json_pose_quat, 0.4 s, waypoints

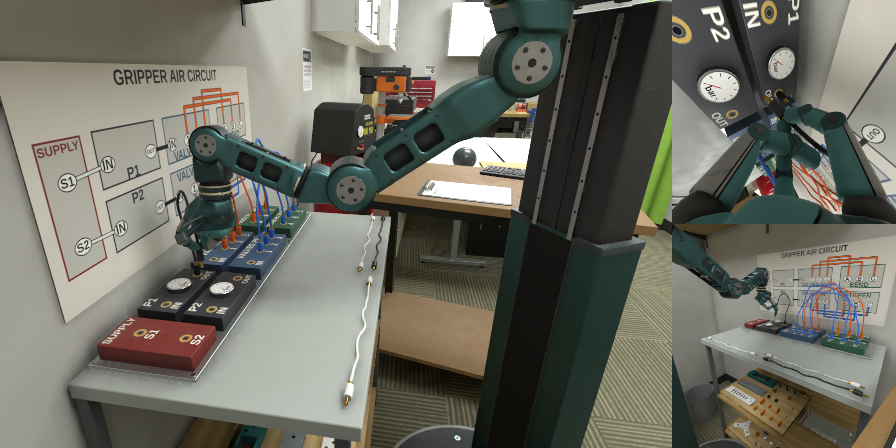R 620 -246 997, 29 -51 -81, 30 -75 59, 16, tips 0 30 104, 8 5 149, -9 5 149. Base. Camera 588 579 1350, -29 -89 -36, -95 31 0
{"arm": {"position": [0.620, -0.246, 0.997], "rotation": [0.296, 0.931, 0.193, 0.094], "gripper": 0.016, "thumb": [0.000, 0.030, 0.104], "index": [0.008, 0.005, 0.149], "middle": [-0.009, 0.005, 0.149]}, "base": [0.000, 0.000, 0.000]}

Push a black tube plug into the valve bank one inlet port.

{"arm": {"position": [0.586, -0.332, 0.984], "rotation": [0.391, 0.842, 0.325, 0.181], "thumb": [0.000, 0.029, 0.105], "index": [-0.009, -0.005, 0.136], "middle": [0.008, -0.004, 0.137]}}
